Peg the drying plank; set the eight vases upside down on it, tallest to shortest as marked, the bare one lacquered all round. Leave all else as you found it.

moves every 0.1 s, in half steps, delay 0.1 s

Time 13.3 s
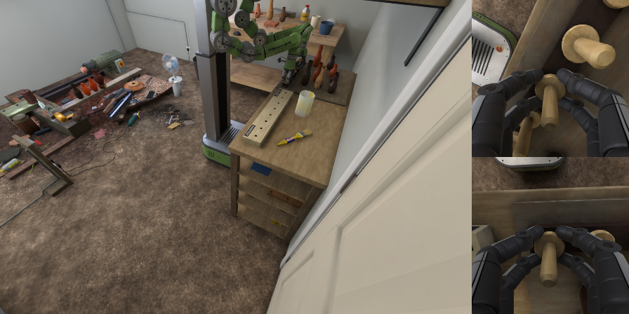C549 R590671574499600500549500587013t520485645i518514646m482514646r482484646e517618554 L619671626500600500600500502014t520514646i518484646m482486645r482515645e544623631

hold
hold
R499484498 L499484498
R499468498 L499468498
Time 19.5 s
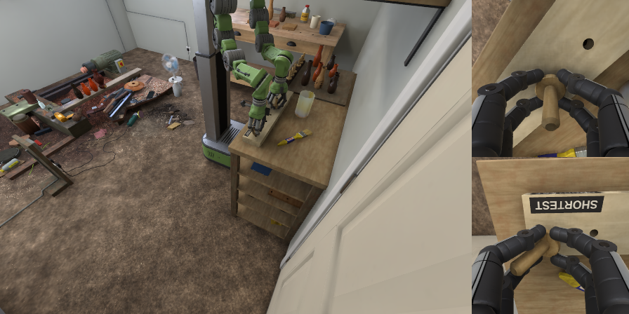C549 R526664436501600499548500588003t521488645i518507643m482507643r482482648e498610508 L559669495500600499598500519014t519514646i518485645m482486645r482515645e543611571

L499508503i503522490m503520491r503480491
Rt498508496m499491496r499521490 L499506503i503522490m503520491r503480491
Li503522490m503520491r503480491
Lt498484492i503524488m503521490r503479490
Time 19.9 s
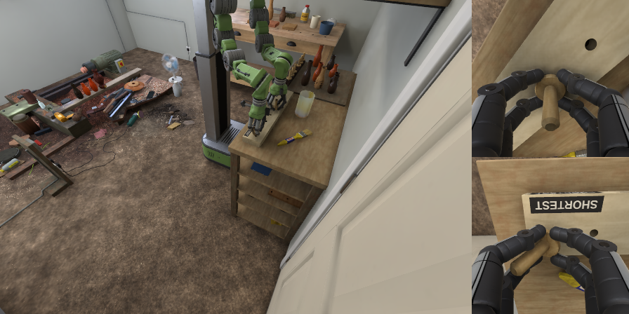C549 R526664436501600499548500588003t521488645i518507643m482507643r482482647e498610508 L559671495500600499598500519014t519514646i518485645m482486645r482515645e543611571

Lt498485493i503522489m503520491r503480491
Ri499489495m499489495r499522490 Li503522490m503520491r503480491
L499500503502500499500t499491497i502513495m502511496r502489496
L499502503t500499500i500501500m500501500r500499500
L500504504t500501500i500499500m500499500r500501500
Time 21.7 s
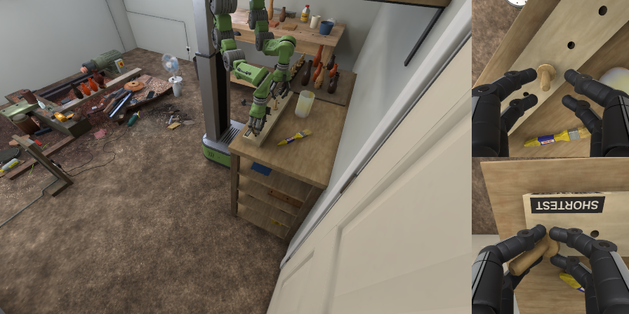C549 R526664436499600495548505588002t521488644i518507642m482507642r482482648e498611511 L561653499501600499598499518031t518524647i518476646m482476647r482524647e544610573

R499496507493500504500t497511495i499485493m499486494r499527487 L537504594503504501500
R500496504491500505500t497507497i499490496m499492497r499521490 L541508598503504501500
R500498504491500505500i499491496m499492497r499521491 L542508600502504499500
R500498504491500505500t498506497i499491496m499493497r499520491 L544504599502504499500
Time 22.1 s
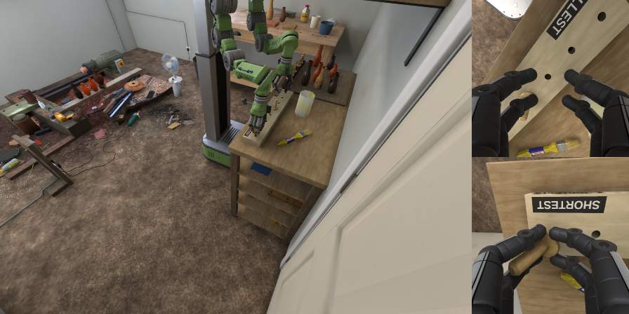C549 R526663436495599489547512587002t521488644i518507642m482507643r482482648e498613513 L569654518501600499599500516031t518524647i518476646m482477647r482524647e546616588

R500498504489500506500i499492496m499493497r499520491 L546502598503504501500
R500498504489500506500 L546502598503504501500
R503500505491500505500 L546500598502504499500
R503498505489500506500 L547496597502504499500
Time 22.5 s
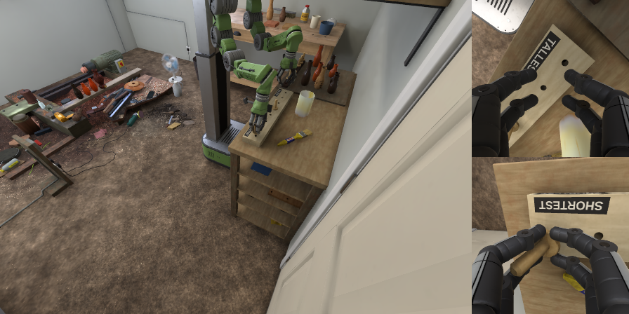C549 R527663437491598482547520586003t521488644i518507643m482507643r482482647e498614517 L579654539500600499599500513031t518524647i518476646m482477647r482524647e545619604

R501498506489500506500t498507497i499491496m499491497r499520491 L547496597
R500498504489500506500 L547494597503502501500
R500500504491500505500 L549494596502504499500
R500500504491500505500 L552492597502504499500
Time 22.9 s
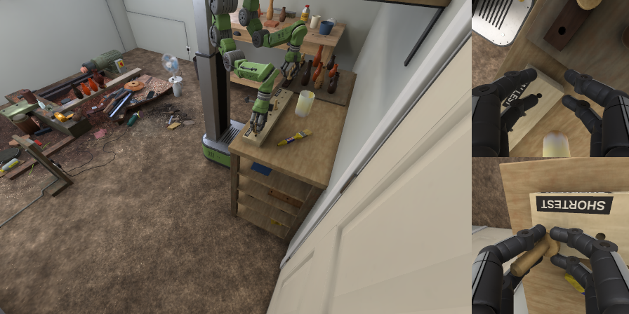C549 R527663437487596475546528584003t521488644i518507643m482507643r482482647e498616520 L589653560500600499599500511031t518524647i518476646m482477647r482524647e544618616

R502498504489500506500 L552494597
R500500504489500506500t497506497i500492497 L551496595502502499500
R500500504492500506500 L553498594502504499500
R500500504492500506500 L554498596
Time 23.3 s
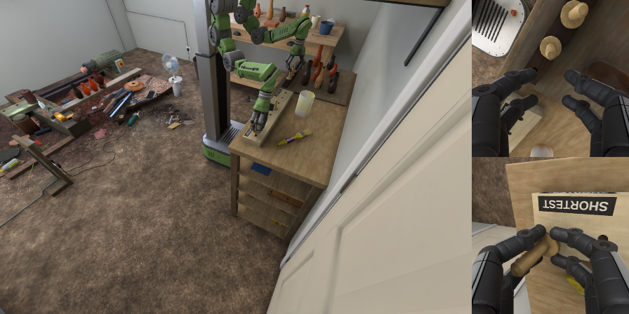C549 R527663437483593468545536582003t521488644i518507643m482507643r482482647e498618523 L600651580500600499600500508031t518524647i518476646m482477647r482524647e542616624

R502500504491500505500 L552498597502502499500
R500500504493500504500t498508497i500490496m500490495r500521491 L546500598504502498500
R500500504493500504500 L542500600504504498500
R499500503493500504500 L540500601
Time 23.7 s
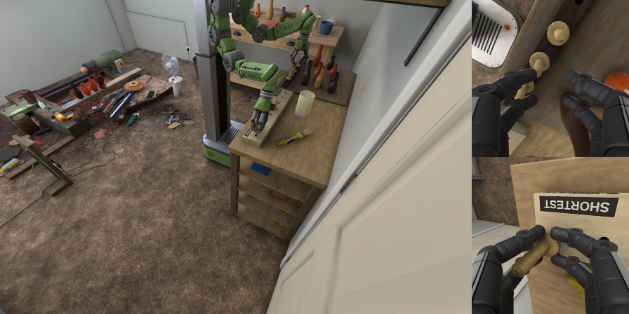C549 R527664438480590463543543580004t521487645i518507643m482508644r482482647e498619525 L611651601500600499600500506031t518524647i518476646m482477647r482524647e543614627

R499500503495500503500 L540500601502502499500
R501498502495500503500t498507497i500492497m500492497r500520492 L539504599502502499500
R501498502t498506497i500493497m500493497r500519492 L538504596502502499500
R499500503496500502500r500518492 L532506589502502499500
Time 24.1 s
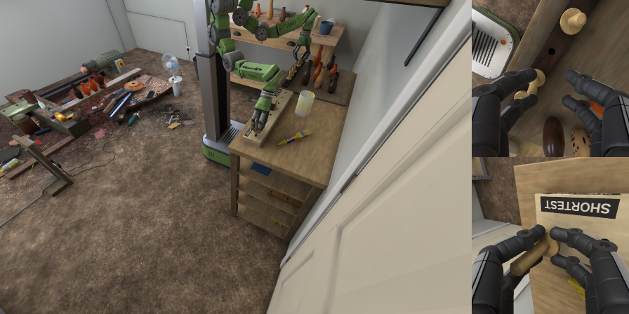C549 R528664438477588459542547578004t521487645i518507643m482507643r482482648e498619526 L620651622500600500600500504031t518524647i518476646m482477647r482524647e547612630

Rt498505497i500494497m500493497r500517492 L525506573502502499500
R498500501498500501500 L517504552
R498500501498500501500 L509502534
Rt499509497i500488495m500488495r500519492
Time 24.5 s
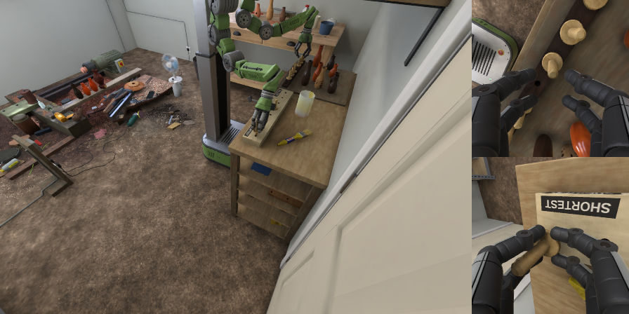C549 R528664438476587457541549577001t520489644i518506642m482506642r482487645e498620527 L626653638500600500600500503031t518524647i518476646m482477647r482524647e552612633

Rt500509497i500487495m500487494r500516493 Le496470500
Rt500494504i500511506m500510505r500493504
hold
R498498501i500511504
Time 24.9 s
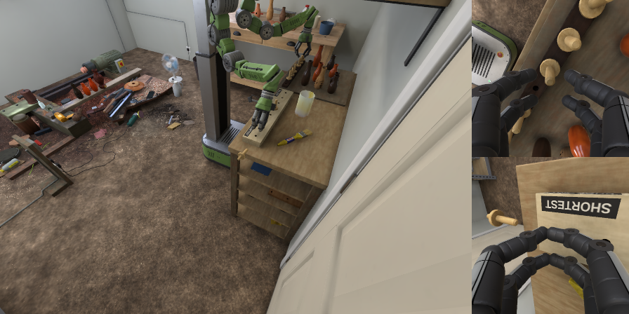C549 R528664438476587457541550577000t519491644i518504643m482505643r482493644e498620527 L626653639500600500600500503031t518524647i518476646m482477647r482524647e552612634

hold
hold
R498500501
hold
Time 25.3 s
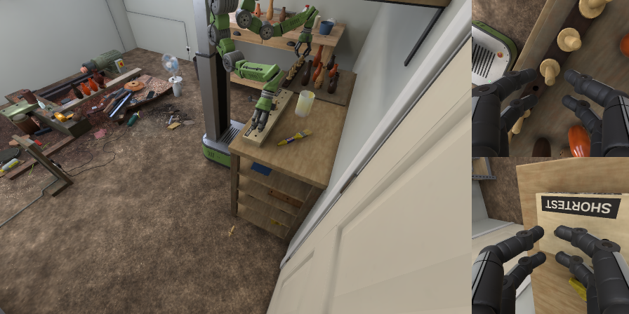C549 R528664438476587457541550577013t519485647i518514647m482514647r482486647e498620527 L626653639500600501600500503031t518524647i518476646m482477647r482524647e552612634

hold
hold
hold
hold
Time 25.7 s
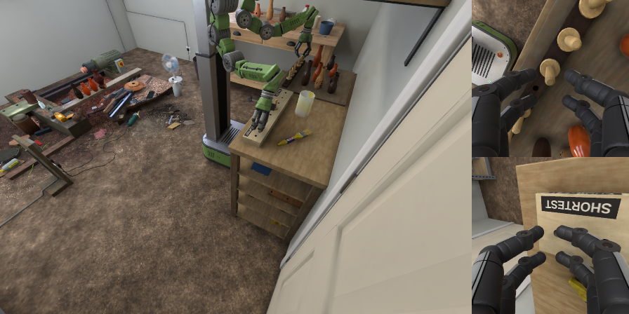C549 R528664438476587457541550577013t519485647i518515647m482514647r482486647e498620527 L626653639500600501600500503031t518524647i518476646m482477647r482524647e552612634

hold
hold
hold
hold
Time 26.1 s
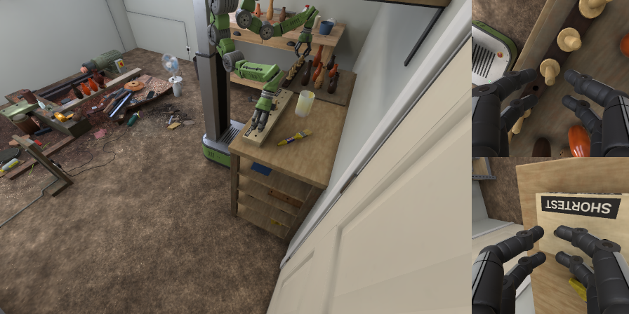C549 R528664438476587457541550577013t519485647i518515647m482514647r482486647e498620527 L626653639500600501600500503031t518524647i518476646m482477647r482524647e552612634

hold
hold
hold
hold
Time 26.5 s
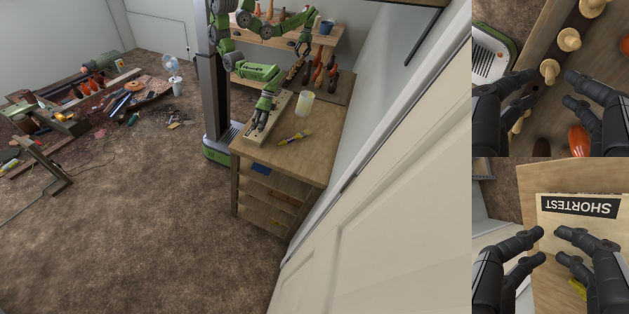C549 R528664438476587457541550577013t519485647i518515647m482514647r482486647e498620527 L626653639500600501600500503031t518524647i518476646m482477647r482524647e552612634

hold
R491494496501504497500t500499500i500501500m500502500r500498500
R482488487504510495500t500494500i500506500m500507500r500493500
R473480478507516492500t500491500i500509500m500509500r500491500
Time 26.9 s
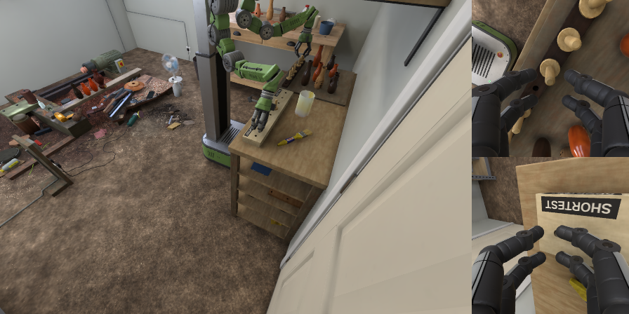C549 R527664438476587457542549576014t519485647i518515647m482514647r482486647e497620527 L626653639500600501600500503031t518524647i518476646m482477647r482524647e552612634

R463474470508522489500
R454472466509526486500
R450468461510528485500
R449466459512530484500
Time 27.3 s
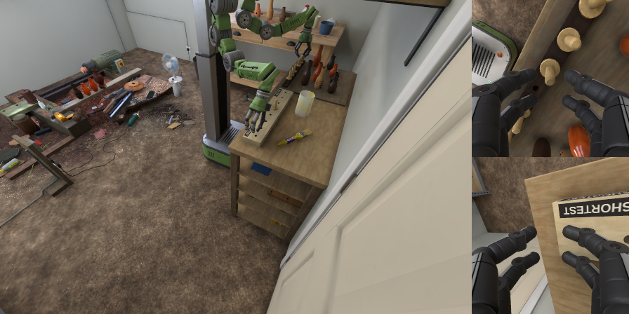C549 R520659432477591466557541571031t519476647i518523647m482523647r482477647e498617520 L626653639500600500600500503031t518524647i518476646m482477647r482524647e552612634

R449464459512530484500
R447466460512530484500
R447466460512530484500
R447466460510530485500
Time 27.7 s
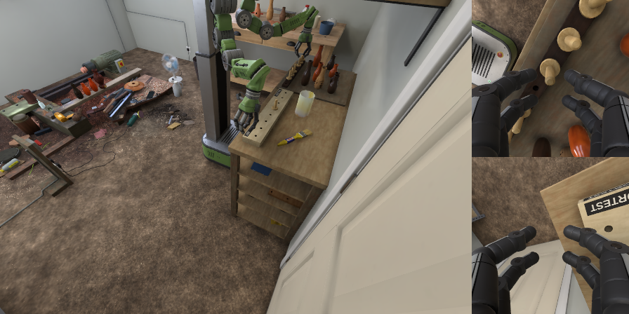C549 R509652423482596479576526559031t519476647i518524647m482523647r482477647e497610507 L626653639500600500600500503031t518524647i518476646m482477647r482524647e552612634

R447466460510530485500
R450466461510530485500
R450466461510530485500
R452468465510528485500
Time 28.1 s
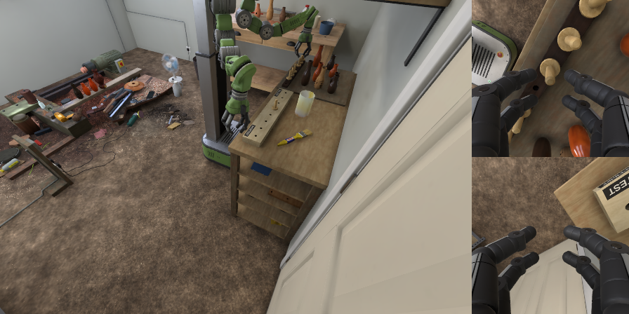C549 R498645414490599491590512541031t519476647i518524647m482523647r482477647e492601494 L626653639500600500600499503031t518524647i518476646m482477647r482524647e552612634

R460474472510524488500
R471480479507518492500
R480484488502510495500
R489490497501504497500
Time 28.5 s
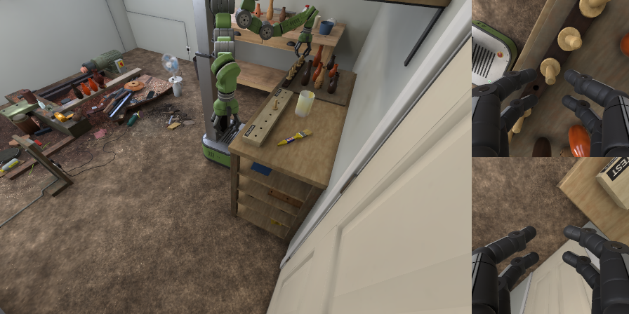C549 R489640407499600500597501524031t519476647i518524647m482523647r482477647e487593483 L626653639501600501600499503031t518524647i518476646m482477647r482524647e552612634

R496494502499502498500
R499498503
hold
hold
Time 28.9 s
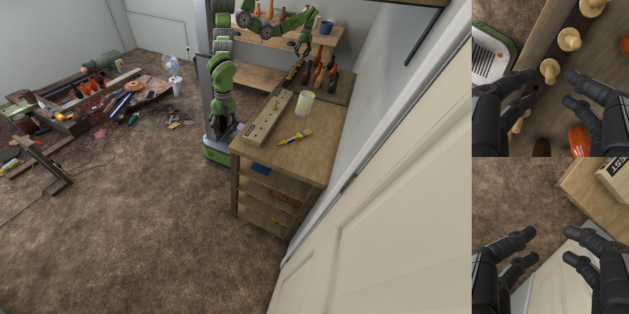C549 R488639407500600500598500522031t519476647i518524647m482523647r482477647e486592482 L626653639500600501600500503031t518524647i518476646m482477647r482524647e552612634

hold
hold
R499498503
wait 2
R500498504500498500500 L496494514500496500500
R500496509498494501500 L491488530500492500500
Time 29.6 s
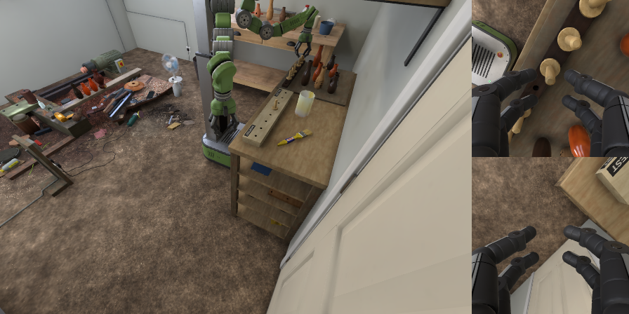C549 R488639406500600500597500522031t519476647i518524647m482523647r482477647e486592482 L626653639500600501600499503031t518524647i518476646m482477647r482524647e552612634

R500494513497490499500 L483486548500486500500
R502492517496488497500 L475488563500480500500
R501492520494486497500 L466492577500476500500
R502492524494482497500 L459494585498474501500
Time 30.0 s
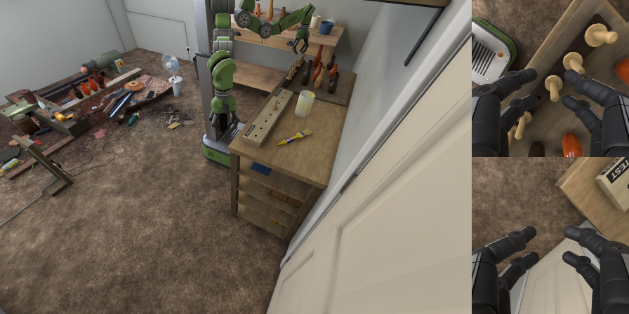C549 R489638409501600498595500530031t519476647i518524647m482523647r482477647e486593485 L622650650501600501599499516031t518524647i518476646m482477647r482524647e550611635

R503492526494480497500 L459496588498474501500
R504492525494478497500 L460498590500474500500
R505492527494476497500 L460498590501474502500
R503490528493476495500e500508516 L461496591501472502500e495484516
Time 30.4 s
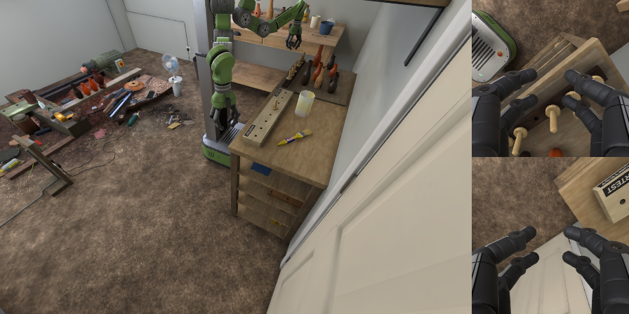C549 R489637414505600493589499545031t519476647i518524647m482523647r482477647e485596491 L613649670501600499594500535031t518524647i518476646m482477647r482524647e546610639

R503490528493478495500 L461494591503472501500
R503492528493478495500 L460494590503472501500
R503494526494480497500 L461494589500472500500
R502492521495482498500 L462492586500474500500
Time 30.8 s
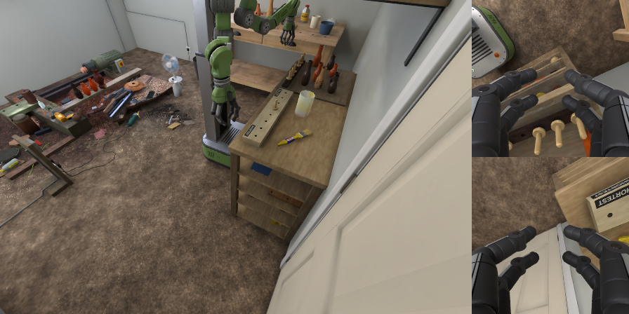C549 R491635419510599488580499559031t519476647i518524647m482523647r482477647e484599498 L604648689500600500584500554031t518524647i518476646m482477647r482524647e546608643

R501494520495484498500 L465492578501478502500
R501494515496486497500 L470494566501480502500
R501496511498490496500 L477494551503484501500
R499498507499494498500 L484496534503490501500
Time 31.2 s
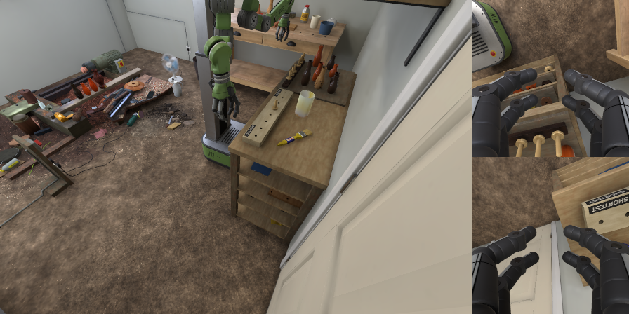C549 R491634423513598486573500568031t519476647i518524647m482523647r482477647e484601503 L597647705500600499574501568031t518524647i518476646m482477647r482524647e548606650

L492498515
hold
L500498500500500500500
hold
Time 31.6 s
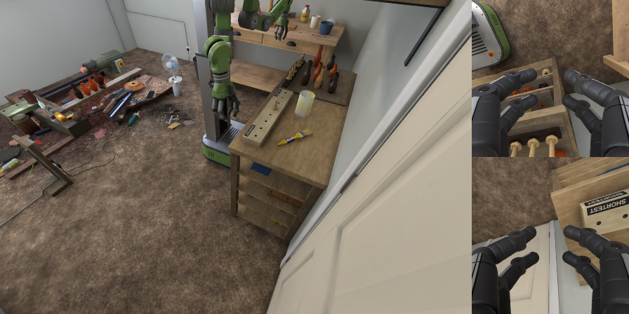C549 R491634423513598486572500570031t519476647i518524647m482523647r482477647e484601504 L596646708500600500572500570031t518524647i518476646m482477647r482524647e548605652

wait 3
L498500501
L497502499
hold
hold
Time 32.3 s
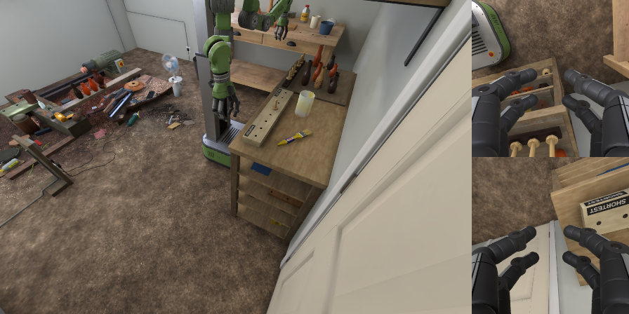C549 R491634423513598486572500570031t519476647i518524647m482523647r482477647e484601504 L596646708500600500572500570031t518524647i518476646m482477647r482524647e548606652

hold
B500499500
B500496498
B501491496
R497500499 B502485495
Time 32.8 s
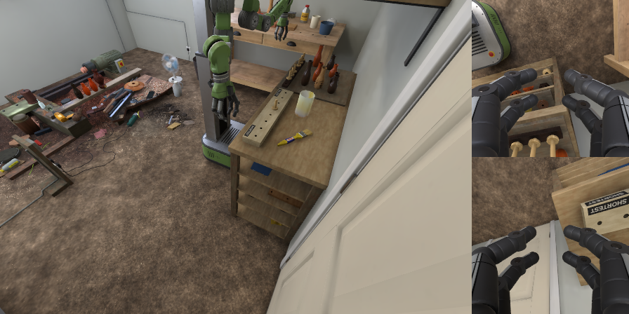C549 R490633423513598486572500569031t519476647i518524647m482523647r482477647e483601503 L596647707500600500572501569031t518524647i518476646m482477647r482524647e548606651

B502480493
B502475491
B502471490
B503467488
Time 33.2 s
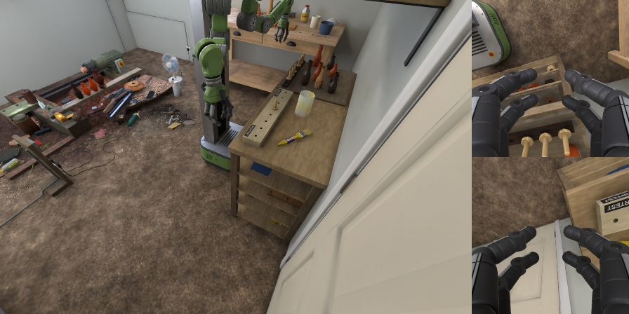C549 R483633414513598485574500568031t519476647i518524647m482523647r482477647e478601496 L595647695500600500574500568031t518524647i518476646m482477647r482524647e546606642

B503463486
B504459485
B504455484
B504451482
